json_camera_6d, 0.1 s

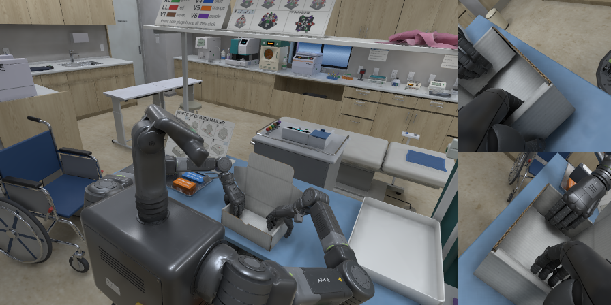R 198 312 1052, -5 89 45, -82 -29 49, 53, tips 15 15 124, 21 84 125, 4 83 125, -12 80 122, -27 81 109. L 7 270 1179, -11 87 49, -66 -43 61, 3, tips 16 -43 123, 22 -62 125, 4 -60 124, -12 -57 121, -27 -61 109. Base. Camera 788, 4 -89 -45
{"right": {"position": [0.198, 0.312, 1.052], "rotation": [-0.569, 0.348, -0.745, -0.821, -0.290, 0.491], "gripper": 0.053, "thumb": [0.015, 0.015, 0.124], "index": [0.021, 0.084, 0.125], "middle": [0.004, 0.083, 0.125], "ring": [-0.012, 0.080, 0.122], "little": [-0.027, 0.081, 0.109]}, "left": {"position": [0.007, 0.270, 1.179], "rotation": [-0.740, 0.253, -0.624, -0.664, -0.430, 0.612], "gripper": 0.003, "thumb": [0.016, -0.043, 0.123], "index": [0.022, -0.062, 0.125], "middle": [0.004, -0.060, 0.124], "ring": [-0.012, -0.057, 0.121], "little": [-0.027, -0.061, 0.109]}, "base": [0.000, 0.000, 0.000]}

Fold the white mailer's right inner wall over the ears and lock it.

{"right": {"position": [0.193, 0.323, 1.055], "rotation": [-0.540, 0.360, -0.761, -0.841, -0.200, 0.502], "gripper": 0.050, "thumb": [0.015, 0.019, 0.124], "index": [0.021, 0.084, 0.126], "middle": [0.004, 0.085, 0.125], "ring": [-0.012, 0.075, 0.121], "little": [-0.027, 0.078, 0.109]}, "left": {"position": [0.007, 0.271, 1.180], "rotation": [-0.740, 0.252, -0.623, -0.663, -0.432, 0.612], "gripper": 0.000, "thumb": [0.017, -0.075, 0.105], "index": [0.021, -0.046, 0.119], "middle": [0.005, -0.051, 0.121], "ring": [-0.012, -0.055, 0.120], "little": [-0.027, -0.061, 0.109]}, "base": [0.000, 0.000, 0.000]}
